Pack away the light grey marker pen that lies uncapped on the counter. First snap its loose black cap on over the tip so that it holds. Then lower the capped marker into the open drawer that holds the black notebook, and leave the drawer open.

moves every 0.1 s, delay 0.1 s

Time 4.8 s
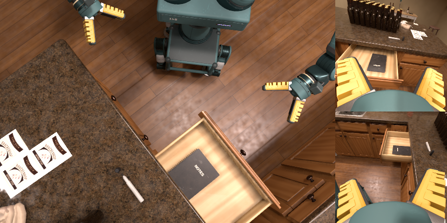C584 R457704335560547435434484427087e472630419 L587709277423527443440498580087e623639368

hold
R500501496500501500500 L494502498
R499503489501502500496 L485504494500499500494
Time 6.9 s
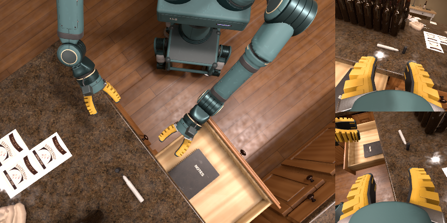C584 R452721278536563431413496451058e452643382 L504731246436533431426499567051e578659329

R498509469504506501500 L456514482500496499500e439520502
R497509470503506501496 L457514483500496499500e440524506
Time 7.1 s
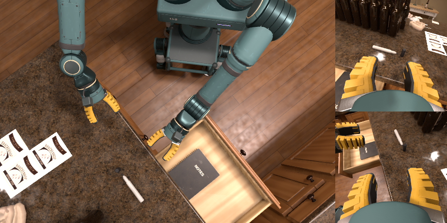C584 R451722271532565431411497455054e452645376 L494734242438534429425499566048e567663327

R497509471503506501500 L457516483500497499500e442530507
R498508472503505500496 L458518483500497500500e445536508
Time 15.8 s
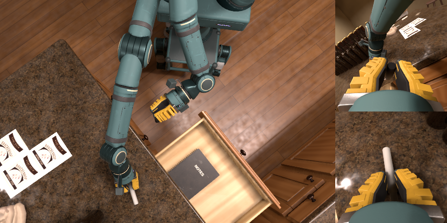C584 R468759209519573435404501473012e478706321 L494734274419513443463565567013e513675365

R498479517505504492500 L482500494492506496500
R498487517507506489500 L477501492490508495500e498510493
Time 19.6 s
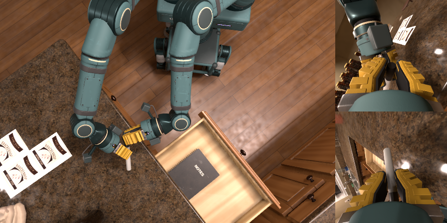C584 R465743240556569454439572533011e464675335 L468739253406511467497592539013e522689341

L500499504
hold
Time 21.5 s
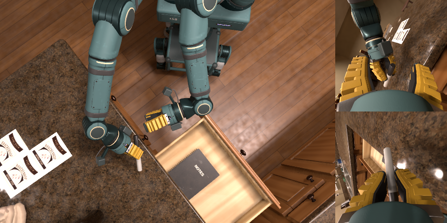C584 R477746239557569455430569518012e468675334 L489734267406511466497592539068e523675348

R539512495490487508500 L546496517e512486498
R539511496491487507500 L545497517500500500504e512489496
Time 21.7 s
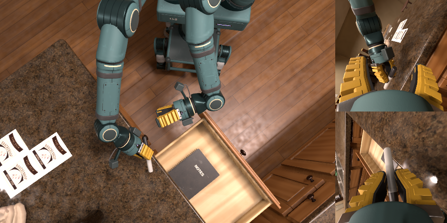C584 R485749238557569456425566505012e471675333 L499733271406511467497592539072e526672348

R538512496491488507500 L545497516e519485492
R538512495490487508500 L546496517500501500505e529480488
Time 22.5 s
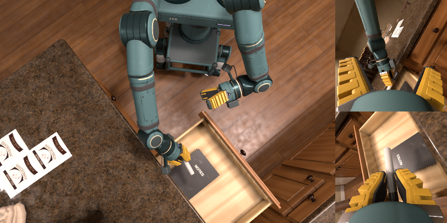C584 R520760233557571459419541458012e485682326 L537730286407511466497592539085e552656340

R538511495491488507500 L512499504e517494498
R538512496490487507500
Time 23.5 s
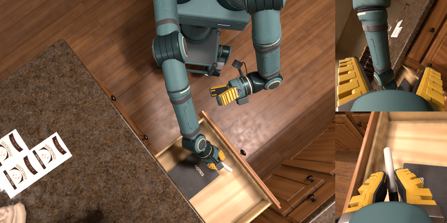C584 R555781230556573461441502419012e505703319 L543730288406511467497592539085e561653339

R505535504497496503500
R504529504498498502500
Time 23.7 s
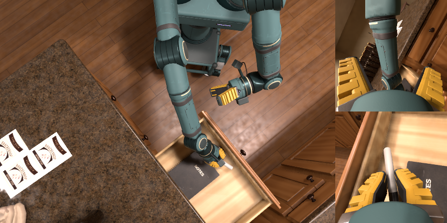C584 R557790231556573461445498417012e506710318 L543730288406511467497592539085e561653339

R503522503499499501500
R502517502
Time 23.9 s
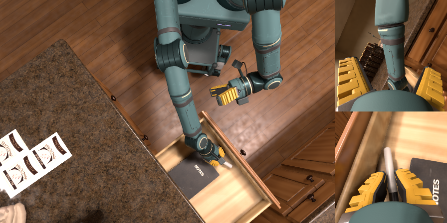C584 R558796232556573461446496416012e507715318 L543730288406511467497592539085e561653339

R501512500
R500509500
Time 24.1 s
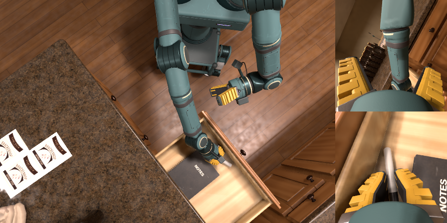C584 R558800232556573461447495416012e508718318 L543730288406511467497592539085e561653339

hold
hold
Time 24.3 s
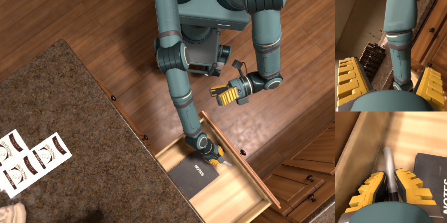C584 R559802232556573461447495416012e508720318 L543730288406511467497592539085e561653339

hold
R500502501500500500517
hold
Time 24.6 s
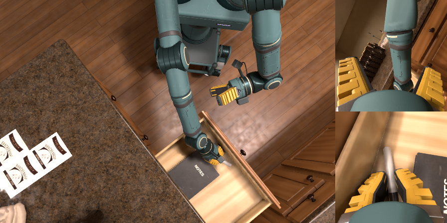C584 R559802232556573461447495416012e508720318 L543730288406511467497592539085e561653339

hold
hold
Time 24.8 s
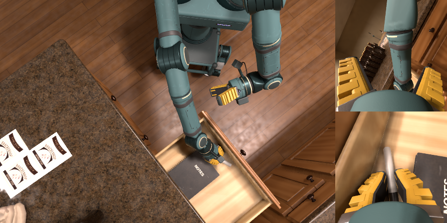C584 R559802232556573461447495416012e508720318 L543730288406511467497592539085e561653339

hold
hold
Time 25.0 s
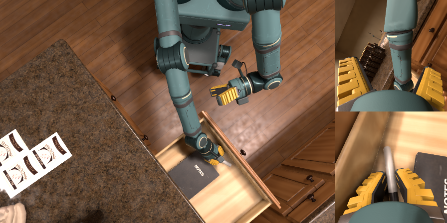C584 R558802232556573461447495416024e508720318 L543730288406511467497592539085e561653339

R500498500
R500492500
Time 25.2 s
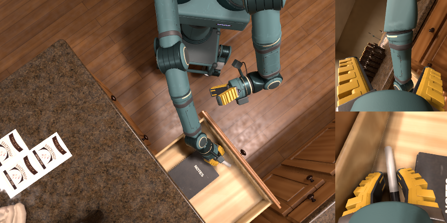C584 R558802233556573461447495416025e508720318 L543730288406511467497592539085e561653339

R499482498
R498473497
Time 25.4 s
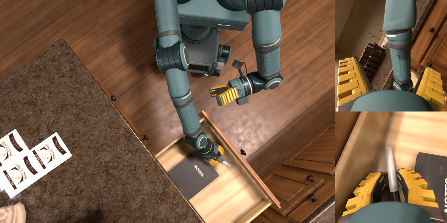C584 R558801233556573461447495416025e508719318 L543730288406511467497592539085e561653339

R496466497500500500505
R494461497
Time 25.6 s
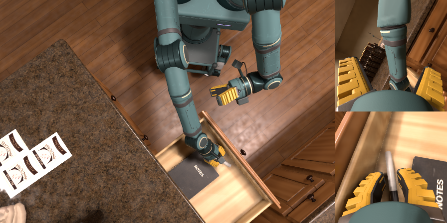C584 R558795232556573461447495416025e507714318 L543730288406511467497592539085e561653339

R492457498500500500519
R490456500
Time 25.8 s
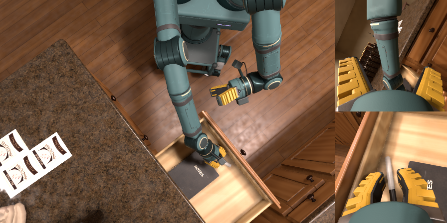C584 R557787231556573461446495416025e506707319 L543730288406511467497592539085e561653339

R489455503500499500536
R489455506
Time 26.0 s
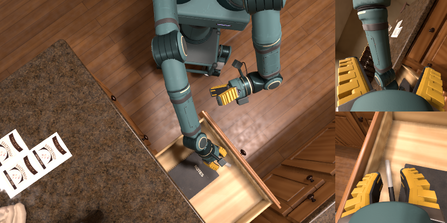C584 R554777231556573460446495416045e504699320 L543730288406511467497592539085e561653339

R488456508500500500517
R489460508 L500500500
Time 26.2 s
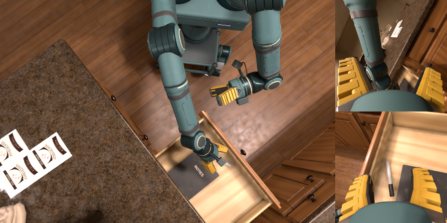C584 R552767233556573461447495415064e502690322 L543730288406511467497592539085e561653339

R491467506501500500509
R493475504
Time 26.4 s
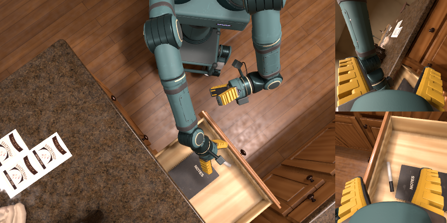C584 R549758235556573460447495416080e500682325 L543730288406511467497592539085e561653339

R496484502
R498493501
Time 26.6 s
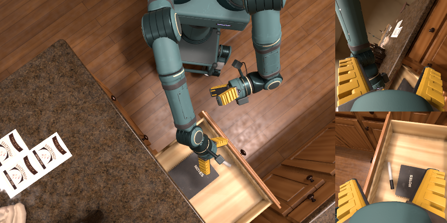C584 R548752235556573461447495416087e499678327 L543730288406511467497592539085e561653339

hold
hold
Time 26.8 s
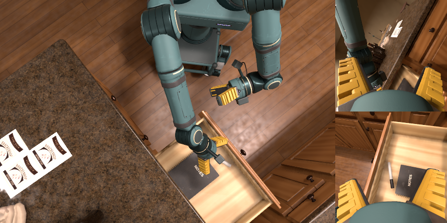C584 R547750236556573461447495416087e499676327 L543730288406511467497592539085e561653339

hold
hold
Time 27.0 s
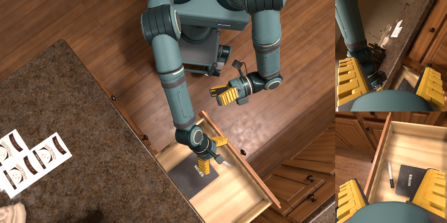C584 R547750236556573461447495416087e499676327 L543730288406511467497592539085e561653339

hold
hold
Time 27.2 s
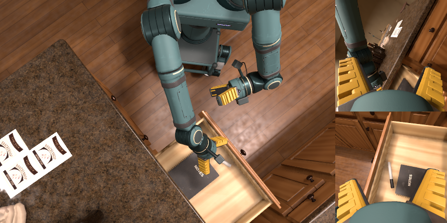C584 R547750236556573461447495415087e499676327 L543730288406511467497592539085e561653339

hold
hold
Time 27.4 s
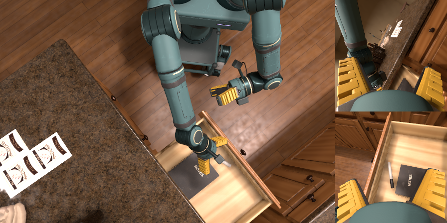C584 R547750236556573461447495416087e499676327 L543730288406511467497592539085e561653339

hold
hold
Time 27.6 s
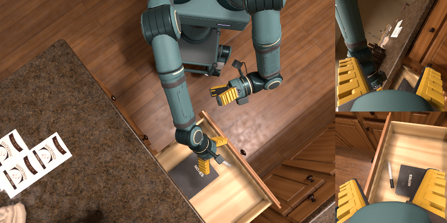C584 R547750236556573461447495416087e499676327 L543730288406511467497592539085e561653339

done
